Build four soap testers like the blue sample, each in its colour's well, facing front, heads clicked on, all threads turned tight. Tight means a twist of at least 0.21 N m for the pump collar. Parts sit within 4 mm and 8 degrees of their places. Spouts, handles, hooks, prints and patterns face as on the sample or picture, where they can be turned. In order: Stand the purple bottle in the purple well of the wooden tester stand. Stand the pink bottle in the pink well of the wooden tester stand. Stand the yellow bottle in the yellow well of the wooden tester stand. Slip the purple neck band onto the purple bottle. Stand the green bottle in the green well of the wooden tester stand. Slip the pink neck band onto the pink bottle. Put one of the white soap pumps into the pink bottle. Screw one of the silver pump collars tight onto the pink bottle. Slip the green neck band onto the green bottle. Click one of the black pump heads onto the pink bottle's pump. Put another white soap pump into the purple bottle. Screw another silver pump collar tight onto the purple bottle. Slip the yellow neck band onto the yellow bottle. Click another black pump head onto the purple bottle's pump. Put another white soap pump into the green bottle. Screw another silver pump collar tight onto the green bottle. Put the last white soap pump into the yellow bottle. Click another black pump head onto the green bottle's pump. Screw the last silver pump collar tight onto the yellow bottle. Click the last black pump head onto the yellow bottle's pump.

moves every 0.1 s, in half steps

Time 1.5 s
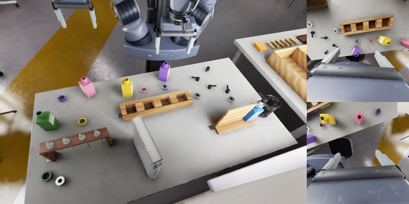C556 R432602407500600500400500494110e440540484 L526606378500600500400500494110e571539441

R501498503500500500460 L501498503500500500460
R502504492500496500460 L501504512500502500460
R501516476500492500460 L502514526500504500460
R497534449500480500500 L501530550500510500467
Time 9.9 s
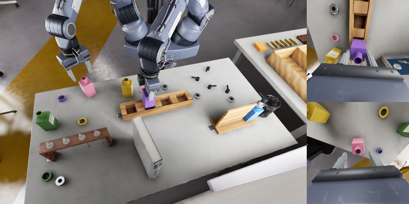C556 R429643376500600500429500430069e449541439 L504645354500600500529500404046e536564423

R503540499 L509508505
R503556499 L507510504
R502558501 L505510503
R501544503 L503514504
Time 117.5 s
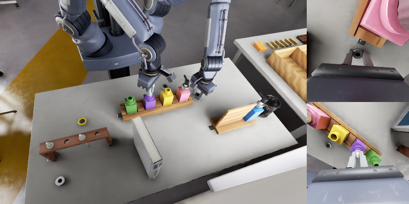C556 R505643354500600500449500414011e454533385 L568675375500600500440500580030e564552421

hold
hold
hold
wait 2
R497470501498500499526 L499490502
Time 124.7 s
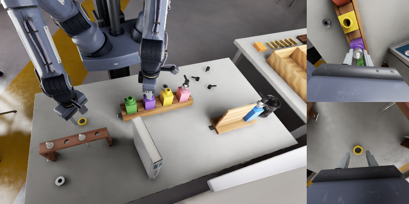C556 R430665334500600500449500414050e418537368 L505646354500600500480500402030e512535413

L501502503500618500500
L501502503500618500500
L501502503500618500500
L501502503500618500500
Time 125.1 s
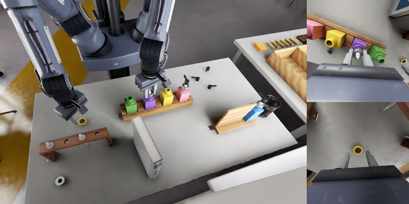C556 R430665334500600500449500414050e418537368 L505646354500600500417500445030e522537413

L501502503500614500500
L501502503500614500500
L501502503500618500500
L501502503500618500500
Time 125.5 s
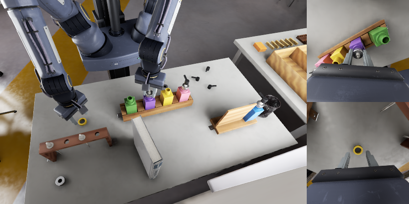C556 R430665334500600500449500414050e418537368 L505646354500600500408500539030e530540412

L501502503500618500500
L501502503500618500500
L501502503500618500500
L501502503500616500500e539526493
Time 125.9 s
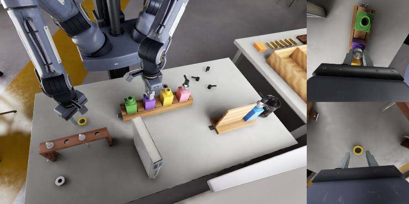C556 R430665334500600500449500414050e418537368 L505646354500600500471500596030e538543410

Re507500499 L501502503500618500500
L501502503500616500500
L501502503499618502500
L501502503499618502500
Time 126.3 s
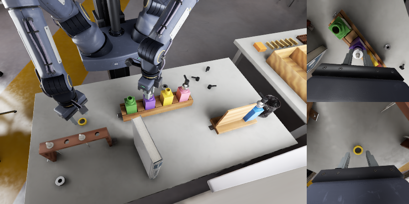C556 R430665334500600500449500414050e418537368 L505646354500600501556500583030e546549409

L501502503498616499500
L501502503498608499500
L502502501500566500500
L502502501500524500500
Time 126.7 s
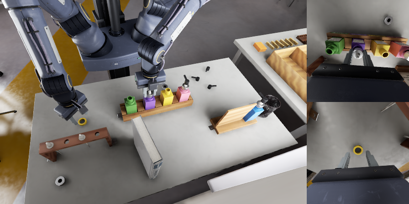C556 R430665334500600500449500414050e418537368 L505646355500600500596500528030e550553408

hold
hold
L501502503500498500510
L501502503500498500509
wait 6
